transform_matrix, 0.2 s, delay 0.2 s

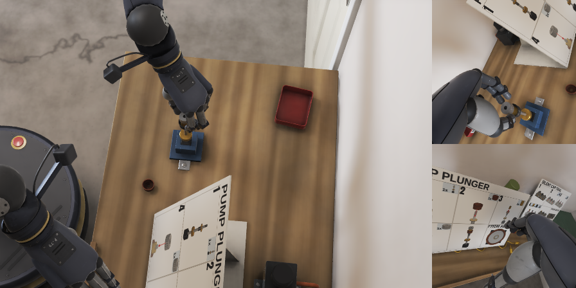R 622 -8 311, 0 0 -100, 100 0 0, 96, tips 15 -12 123, 21 106 124, 4 106 125, -13 107 122, -28 104 102. L 513 342 150, -1 1 -100, -99 12 1, 25, tips 15 -27 124, 24 -67 126, 7 -67 125, -10 -41 62, -21 -39 57. Base. Camera 927 -73 1360, -25 31 -92, 77 64 1
right matrix: 0.000 1.000 -0.001 0.622 1.000 0.000 0.000 -0.008 0.000 -0.001 -1.000 0.311; gripper: 0.096; thumb: 0.015 -0.012 0.123; index: 0.021 0.106 0.124; middle: 0.004 0.106 0.125; ring: -0.013 0.107 0.122; little: -0.028 0.104 0.102
left matrix: -0.118 -0.993 -0.012 0.513 -0.993 0.118 0.011 0.342 -0.010 0.013 -1.000 0.150; gripper: 0.025; thumb: 0.015 -0.027 0.124; index: 0.024 -0.067 0.126; middle: 0.007 -0.067 0.125; ring: -0.010 -0.041 0.062; little: -0.021 -0.039 0.057
base: 0.000 0.000 0.000

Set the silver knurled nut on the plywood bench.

right matrix: 0.000 1.000 0.000 0.622 1.000 0.000 0.000 -0.008 0.000 0.000 -1.000 0.311
left matrix: -0.691 -0.723 -0.008 0.514 -0.723 0.691 0.007 0.343 0.000 0.010 -1.000 0.151; ring: -0.010 -0.041 0.064; little: -0.021 -0.039 0.060
